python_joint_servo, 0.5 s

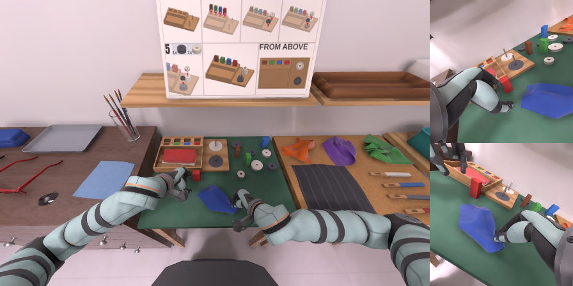R joints 41 50 -68 138 34 -91 126, 357 -67 32, 0 37 -93, 100 1 0, 0, tips 13 38 105, 13 48 106, 5 38 55. L joints 30 40 -37 138 53 -102 105, 406 87 92, 0 -38 -93, -100 -1 0, 20, tips 13 -17 104, 13 -61 106, 5 -37 62. Torso joints 191. Base. Head 0 37. Camera 178 0 567, 66 0 -75, 0 -100 0
right.servo_j([0.717, 0.873, -1.187, 2.414, 0.585, -1.591, 2.200])
right.gripper.move(0.000)
right.move_thumb(0.013, 0.038, 0.105)
right.move_index(0.013, 0.048, 0.106)
right.move_middle(0.005, 0.038, 0.055)
left.servo_j([0.523, 0.700, -0.640, 2.407, 0.922, -1.782, 1.829])
left.gripper.move(0.020)
left.move_thumb(0.013, -0.017, 0.104)
left.move_index(0.013, -0.061, 0.106)
left.move_middle(0.005, -0.037, 0.062)
torso.move(0.191)
base.move(0.000, 0.000, 0.000)
head.move(-0.002, 0.650)

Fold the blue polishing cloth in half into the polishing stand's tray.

right.servo_j([0.671, 0.911, -1.207, 2.412, 0.508, -1.525, 2.184])
right.move_thumb(0.013, 0.047, 0.102)
right.move_index(0.014, 0.041, 0.103)
left.servo_j([0.524, 0.668, -0.669, 2.397, 0.890, -1.794, 1.839])
left.move_middle(0.005, -0.036, 0.062)
